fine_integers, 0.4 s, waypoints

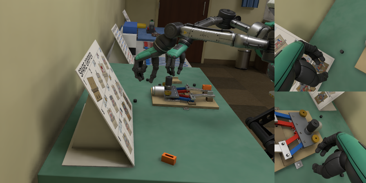R 549 -123 89, -1 1 -100, 79 61 -1, 26, tips 15 26 124, 24 67 126, 6 67 126, -10 40 66, -21 39 59. L 700 145 135, 0 0 -100, -86 51 0, 25, tips 15 -27 124, 24 -67 125, 6 -67 125, -10 -40 66, -21 -39 60. Base. Camera 745 1142 446, -1 -94 -35, -100 -1 5
54933,-12332,8879,-13832,-28019,-17,2613,1502,2615,12445,2424,6739,12580,604,6717,12571,-973,4024,6589,-2121,3912,5927,70028,14467,13467,15564,-27244,37,2523,1518,-2663,12440,2380,-6705,12508,618,-6667,12488,-984,-4040,6611,-2147,-3876,5966,0,0,0

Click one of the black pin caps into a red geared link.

60931,-16158,6755,-19585,-24552,-37,2634,1523,2570,12448,2422,6745,12578,603,6710,12574,-978,4029,6587,-2098,3905,5932,70040,14490,13472,15562,-27241,39,2504,1506,-2675,12439,2378,-6711,12506,616,-6672,12485,-988,-4030,6592,-2128,-3883,5961,-17,8,0
